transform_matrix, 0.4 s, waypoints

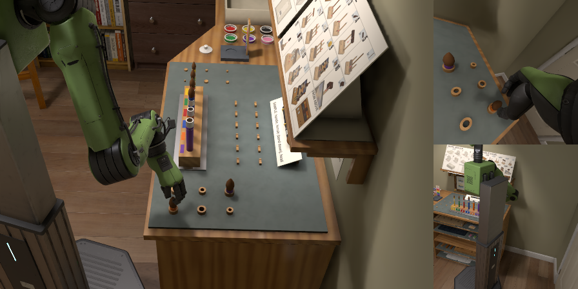R 94 -384 915, 1 0 -100, -61 -79 -1, 35, tips 15 22 124, 24 71 125, 6 72 125, -10 40 66. Base. Camera -717 -719 1972, 69 18 -70, 29 -96 4
matrix: 0.793 -0.610 0.009 0.094 -0.610 -0.793 0.004 -0.384 0.005 -0.008 -1.000 0.915; gripper: 0.035; thumb: 0.015 0.022 0.124; index: 0.024 0.071 0.125; middle: 0.006 0.072 0.125; ring: -0.010 0.040 0.066
base: 0.000 0.000 0.000

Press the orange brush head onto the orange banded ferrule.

matrix: 0.748 -0.664 0.009 0.094 -0.664 -0.748 0.003 -0.384 0.005 -0.008 -1.000 0.892; gripper: 0.030; thumb: 0.015 0.025 0.124; index: 0.024 0.070 0.125; middle: 0.006 0.070 0.125; ring: -0.010 0.040 0.065
base: 0.000 0.000 -0.001
